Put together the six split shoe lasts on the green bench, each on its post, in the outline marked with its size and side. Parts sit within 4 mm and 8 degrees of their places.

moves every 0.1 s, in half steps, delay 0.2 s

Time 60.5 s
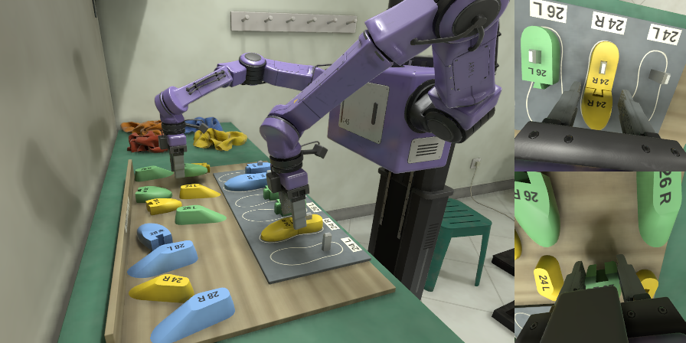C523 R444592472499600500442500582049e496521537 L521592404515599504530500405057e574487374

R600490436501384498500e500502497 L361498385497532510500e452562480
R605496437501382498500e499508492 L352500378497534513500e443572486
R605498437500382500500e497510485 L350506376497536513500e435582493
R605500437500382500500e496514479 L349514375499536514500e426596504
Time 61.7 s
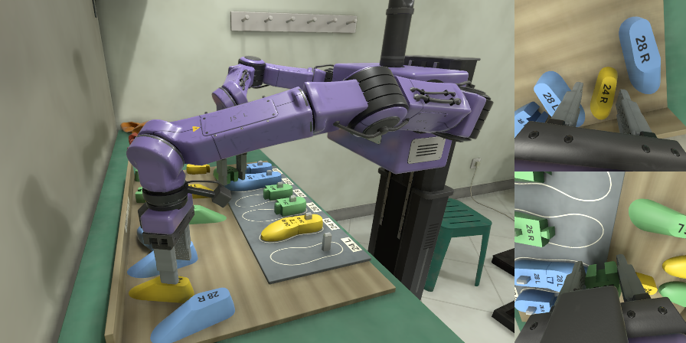C523 R489590444500600500432500426049e495526527 L466594359501600501485501401051e545527380

R602512437500384500500e509534433
R597514441500390500500e512536433
R586512448500402500500e513536437
R566508460500426500500
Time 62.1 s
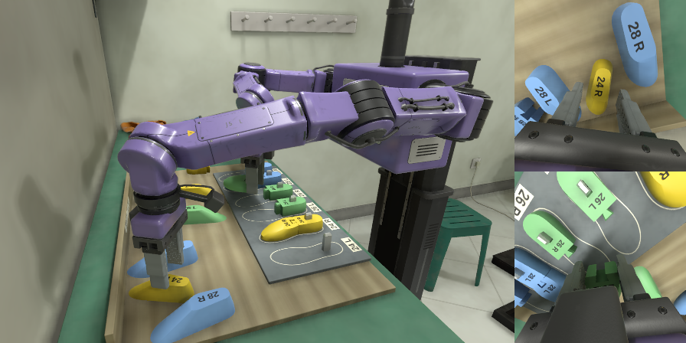C523 R505591434500600500490500400049e496531516 L465594358500600500484500401051e545528381

R545504474500450500500
R524502486
R509500495497488500500
hold
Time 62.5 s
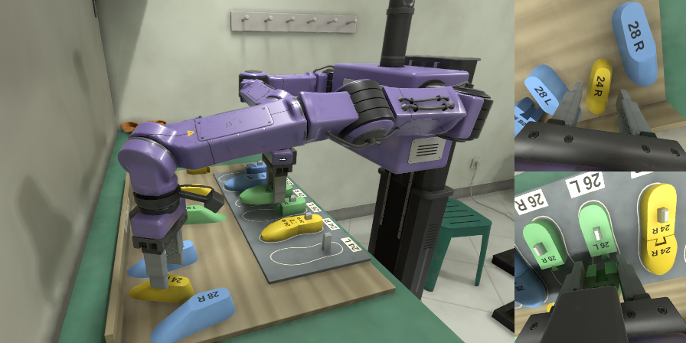C523 R515592428500600501530501405049e498534510 L464594358500600500484500401051e545528381

hold
R500498500500500500500
hold
hold
